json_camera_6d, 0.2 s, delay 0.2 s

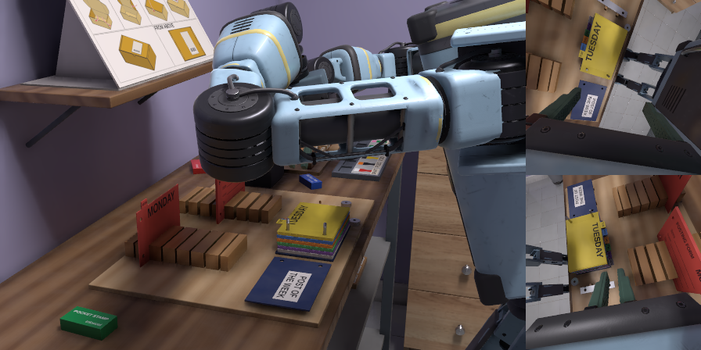R 76 -27 1315, -18 94 -27, -95 -9 30, 16. L 82 -51 1061, 29 89 34, 94 -21 -27, 110. Base. Camera 1357, 0 -95 -31
{"right": {"position": [0.076, -0.027, 1.315], "rotation": [-0.262, -0.315, -0.912, -0.948, -0.091, 0.304], "gripper": 0.016}, "left": {"position": [0.082, -0.051, 1.061], "rotation": [0.174, -0.398, 0.901, 0.940, -0.205, -0.272], "gripper": 0.110}, "base": [0.000, 0.000, 0.000]}

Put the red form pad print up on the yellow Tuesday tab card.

{"right": {"position": [0.056, -0.063, 1.392], "rotation": [-0.206, -0.530, -0.823, -0.949, -0.096, 0.299], "gripper": 0.016}, "left": {"position": [0.088, -0.074, 1.101], "rotation": [0.276, -0.330, 0.903, 0.957, 0.011, -0.289], "gripper": 0.110}, "base": [0.000, 0.000, 0.000]}
